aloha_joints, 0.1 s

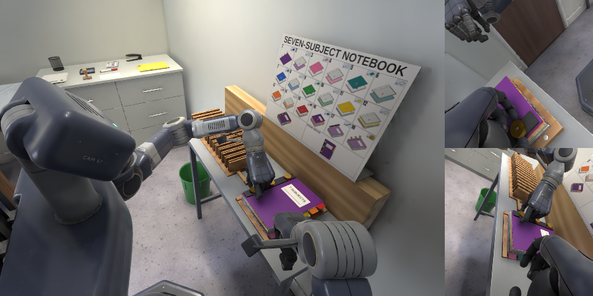R joints 53 84 -43 113 104 -98 0, 368 -147 115, 0 0 -100, 46 89 0, 19, tips 17 24 106, 17 70 108, 6 44 74, -10 41 66, -21 39 60. L joints 35 88 -69 83 115 -89 -52, 454 74 42, 0 1 -100, 24 97 0, 16, tips 18 -25 107, 17 -67 108, 7 -45 63, -10 -43 56, -22 -42 51. Torso joints 340. Base. Camera 133 -320 594, 37 71 -60, 88 -47 -1
[0.609, 1.536, -1.199, 1.445, 2.010, -1.553, -0.904, 0.16, 0.018, -0.025, 0.107, 0.017, -0.067, 0.108, 0.007, -0.045, 0.063, -0.010, -0.043, 0.056, -0.022, -0.042, 0.051, 0.925, 1.462, -0.752, 1.972, 1.819, -1.715, 0.008, 0.19, 0.017, 0.024, 0.106, 0.017, 0.070, 0.108, 0.006, 0.044, 0.074, -0.010, 0.041, 0.066, -0.021, 0.039, 0.060, 0.340, 0.000, 0.000, 0.000]

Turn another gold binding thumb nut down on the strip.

[0.742, 1.586, -1.232, 1.652, 1.885, -1.324, -0.433, 0.21, 0.017, -0.023, 0.106, 0.016, -0.071, 0.108, 0.007, -0.044, 0.069, -0.010, -0.041, 0.060, -0.022, -0.041, 0.054, 0.921, 1.477, -0.743, 1.961, 1.829, -1.720, 0.011, 0.19, 0.017, 0.024, 0.106, 0.017, 0.071, 0.108, 0.006, 0.044, 0.074, -0.010, 0.041, 0.066, -0.021, 0.039, 0.060, 0.335, 0.000, 0.000, 0.000]
